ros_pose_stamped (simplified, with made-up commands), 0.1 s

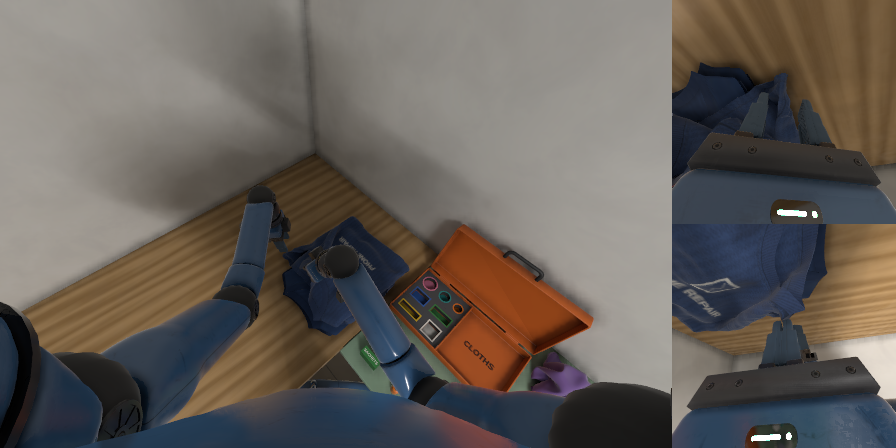R 463 85 971, 38 35 -85, -68 73 0, 2. L 587 209 886, -3 -13 -99, 100 7 -4, 43. Base. Head 3 54. Camera 103 4 1687, 58 3 -81, 5 -100 0
right_pose: {position: {x: 0.4627, y: 0.0849, z: 0.9712}, orientation: {x: -0.355, y: 0.895, z: 0.097, w: 0.252}}
right_gripper: {position: 0.0016}
left_pose: {position: {x: 0.5867, y: 0.2088, z: 0.8860}, orientation: {x: 0.681, y: 0.729, z: -0.060, w: 0.034}}
left_gripper: {position: 0.0433}
base: {forward: 0.0000, left: 0.0000, turn_left: 0.000}
head: {pan: 0.051, tilt: 0.950}

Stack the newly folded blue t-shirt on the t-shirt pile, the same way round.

right_pose: {position: {x: 0.4626, y: 0.0849, z: 0.9713}, orientation: {x: -0.355, y: 0.895, z: 0.097, w: 0.252}}
right_gripper: {position: 0.0025}
left_pose: {position: {x: 0.5835, y: 0.2085, z: 0.8756}, orientation: {x: 0.665, y: 0.744, z: -0.055, w: 0.034}}
base: {forward: 0.0000, left: -0.0001, turn_left: 0.000}
head: {pan: 0.050, tilt: 0.950}
